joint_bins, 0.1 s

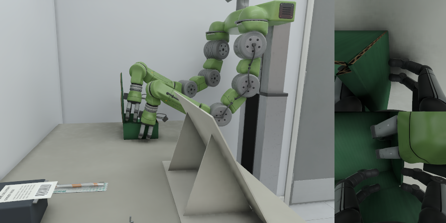R joints -23 17 42 57 143 127 74, 586 49 80, 17 22 -96, 5 97 23, 43, tips 18 -30 131, 18 29 132, -18 30 131, -18 -30 130. L joints -10 2 25 91 142 128 54, 531 84 5, 23 -18 -96, 7 98 -17, 6, tips 18 3 123, 18 -18 126, -18 -17 129, -18 4 125. Torso joints 634. Base. Camera 605 1213 364, -16 -97 -20, -99 16 1

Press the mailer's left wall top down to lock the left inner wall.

128 128 126 128 129 126 130 70 128 128 128 128 128 128 128 128 128 128 128 128 128 128 128 128 128 128 128 0 128 128 128 128 128 128 128 128 128 128 128 128 128 128 128 128
